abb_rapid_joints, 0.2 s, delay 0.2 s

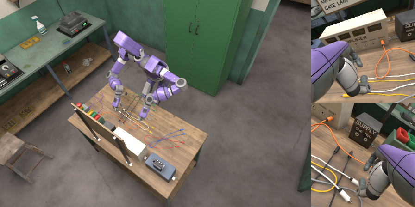R joints 73 14 -65 106 21 -87 62, 487 77 876, -2 12 -99, 98 20 0, 11, tips 17 29 106, 17 66 108, 6 44 74, -10 40 67. L joints 85 97 -74 132 48 -52 82, 423 349 944, 10 -22 -97, -91 -42 0, 13, tips 17 -28 106, 17 -67 108, 6 -43 74, -10 -40 66. Torso joints 425. Base. Camera 897 1171 2427, -37 -46 -81, -71 70 -8
T_ROB_R: MoveAbsJ [73.4,14.1,-64.7,106.5,21.0,-86.7,61.7], vmax, fine, tool0;
T_ROB_R: g_MoveTo 11.0;
T_ROB_R: Set_thumb [17.2,28.8,106.1];
T_ROB_R: Set_index [17.5,65.8,108.0];
T_ROB_R: Set_middle [5.7,43.7,74.3];
T_ROB_R: Set_ring [-9.8,40.1,66.6];
T_ROB_L: MoveAbsJ [85.0,97.0,-73.7,132.4,48.4,-51.6,82.2], vmax, fine, tool0;
T_ROB_L: g_MoveTo 12.6;
T_ROB_L: Set_thumb [17.4,-27.5,106.2];
T_ROB_L: Set_index [17.5,-67.0,107.5];
T_ROB_L: Set_middle [6.3,-43.2,74.1];
T_ROB_L: Set_ring [-9.8,-40.2,65.9];
Set_torso [425.5];
Set_base [0.0,0.0,0.0];

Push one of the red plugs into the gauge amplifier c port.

T_ROB_R: MoveAbsJ [73.3,14.3,-64.6,106.6,21.1,-86.7,61.7], vmax, fine, tool0;
T_ROB_R: g_MoveTo 11.6;
T_ROB_R: Set_thumb [17.1,28.7,106.0];
T_ROB_R: Set_index [17.4,65.8,108.0];
T_ROB_R: Set_middle [5.6,43.8,74.5];
T_ROB_R: Set_ring [-10.0,40.2,67.0];
T_ROB_L: MoveAbsJ [85.0,97.0,-73.7,132.6,48.4,-51.7,82.3], vmax, fine, tool0;
T_ROB_L: g_MoveTo 12.9;
T_ROB_L: Set_thumb [17.5,-27.6,106.2];
T_ROB_L: Set_index [16.9,-67.4,107.9];
T_ROB_L: Set_middle [6.3,-43.2,74.3];
T_ROB_L: Set_ring [-9.8,-40.2,66.0];
Set_base [-0.6,58.7,2.7];
